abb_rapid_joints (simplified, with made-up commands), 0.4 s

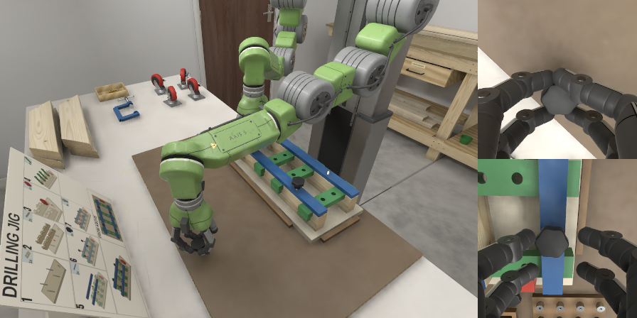R joints -37 -34 84 66 113 156 147, 362 13 1011, 0 0 -100, 100 4 0, 37, tips 18 -27 147, 18 26 147, -18 26 147, -18 -26 147. L joints 1 36 35 16 33 -104 -10, 656 212 914, 0 0 -100, -75 66 0, 0, tips 21 2 141, 18 -9 143, -18 -10 144, -18 15 145. Torso joints 794. Base. Camera 767 610 1481, -40 -68 -61, -86 52 -1
T_ROB_R: MoveAbsJ [-37.0,-34.1,84.5,65.8,112.7,156.4,147.1], v10, fine, tool0;
T_ROB_R: g_MoveTo 36.9;
T_ROB_R: Set_thumb [18.0,-26.7,146.8];
T_ROB_R: Set_index [18.4,26.3,146.7];
T_ROB_R: Set_middle [-18.4,26.0,146.9];
T_ROB_R: Set_ring [-18.4,-26.3,146.9];
T_ROB_L: MoveAbsJ [1.4,35.9,34.7,15.8,32.8,-104.2,-9.8], v10, fine, tool0;
T_ROB_L: g_MoveTo 0.0;
T_ROB_L: Set_thumb [21.4,2.5,141.0];
T_ROB_L: Set_index [18.4,-9.1,143.4];
T_ROB_L: Set_middle [-18.4,-9.5,144.1];
T_ROB_L: Set_ring [-18.4,14.5,145.5];
Set_torso [793.9];
Set_base [0.0,0.0,0.0];

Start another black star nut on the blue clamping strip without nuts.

T_ROB_R: MoveAbsJ [-25.7,-37.1,87.3,62.5,120.2,147.6,104.1], v200, fine, tool0;
T_ROB_R: g_MoveTo 36.3;
T_ROB_R: Set_thumb [18.1,-27.0,147.0];
T_ROB_R: Set_index [18.4,26.2,146.8];
T_ROB_R: Set_middle [-18.4,26.2,146.9];
T_ROB_R: Set_ring [-18.4,-25.9,146.8];
T_ROB_L: MoveAbsJ [-0.4,17.9,54.0,22.1,38.4,-115.4,26.4], v200, fine, tool0;
T_ROB_L: Set_thumb [18.4,-7.4,135.0];
T_ROB_L: Set_index [18.4,16.9,128.4];
T_ROB_L: Set_middle [-18.4,18.4,128.2];
T_ROB_L: Set_ring [-18.4,-18.2,127.6];
Set_torso [800.2];
Set_base [-0.1,0.1,0.0];
